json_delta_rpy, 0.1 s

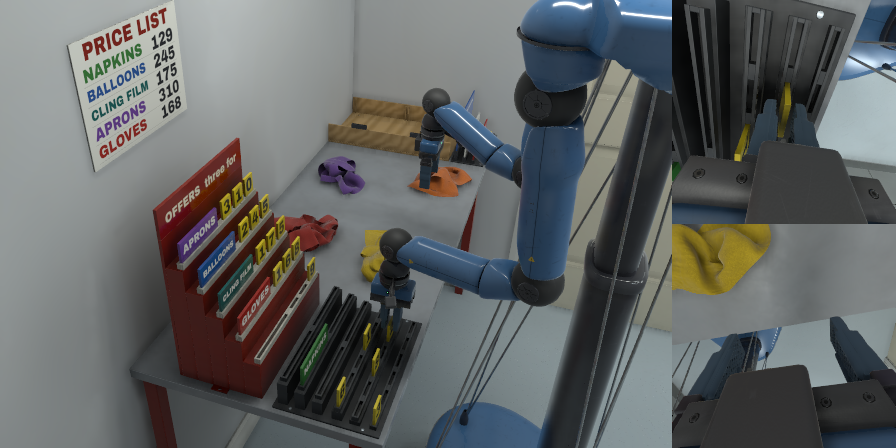R 371 -342 212, 0 0 -100, 0 -100 0, 94. L 338 137 66, 0 0 -100, -100 -1 0, 18. Base. Camera 66 1286 1097, 28 -79 -54, -94 -34 1

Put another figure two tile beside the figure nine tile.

{"left": {"grip": 0.00}}
